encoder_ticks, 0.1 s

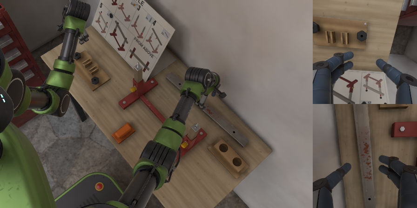R joints -24 39 52 -25 -57 -156, 709 -1 87, 1 -17 -99, -100 -7 0, 57, tips 0 -38 146, 12 37 147, -12 37 147. L joints 36 16 97 -31 -87 -132, 461 572 135, 0 0 -100, 0 100 0, 47, tips 0 32 145, 12 -32 146, -12 -32 146. Torso joints 667. Base. Camera 143 -264 1270, 30 29 -91, 76 -65 4
1770,2491,2638,1769,1402,274,57,0,-38,146,12,37,147,-12,37,147,2462,2230,3155,1693,1057,545,47,0,32,145,12,-32,146,-12,-32,146,667,0,0,2048

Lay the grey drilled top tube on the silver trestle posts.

1769,2505,2548,1744,1472,316,58,0,-38,145,12,36,147,-12,37,147,2462,2231,3155,1693,1057,545,48,0,33,145,12,-32,146,-12,-32,146,667,0,0,2048
